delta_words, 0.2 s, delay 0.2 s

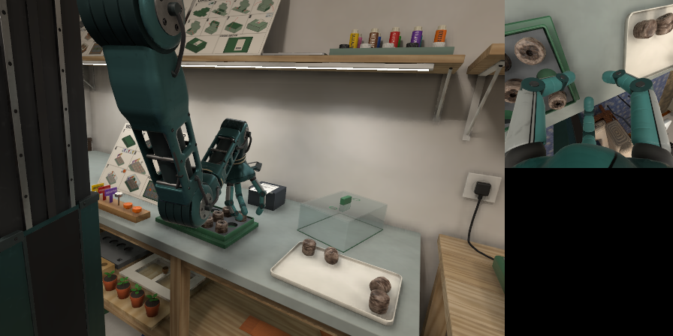R 10 327 789, 30 94 -19, 26 -27 -93, 49, tips 0 -33 152, 29 16 153, -28 16 152. Base. Camera 421, 2 24 97, 100 -7 0

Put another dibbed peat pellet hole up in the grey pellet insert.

R right 100 down 1 near 31 tipnear 2 cw 11 tipright 13 open 1t500500500i500500500m500500500 B500500500
